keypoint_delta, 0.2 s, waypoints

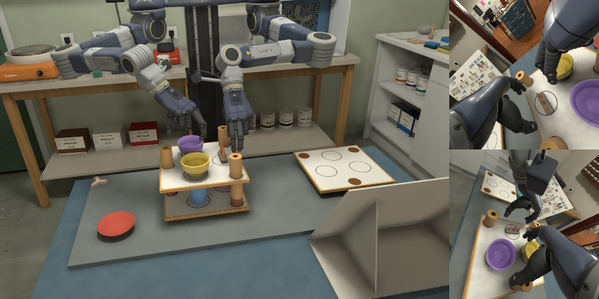R -127 435 896, 0 100 0, 94 0 -34, 91, tips 15 -6 124, 24 100 125, 6 100 125, -10 40 66, -22 40 60. L 9 465 899, 0 100 0, -19 0 98, 73, tips 15 -2 125, 24 -91 126, 7 -90 125, -10 -41 65, -22 -39 57. Base. Camera 649, -2 48 88, 100 3 0

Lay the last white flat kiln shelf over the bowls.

R500500500504500498496500501t500500500i500500500m500500500r500501500l500500500 L531519507499499505500499496t500500500i500500500m500500500r500501501l500500502 B500500500
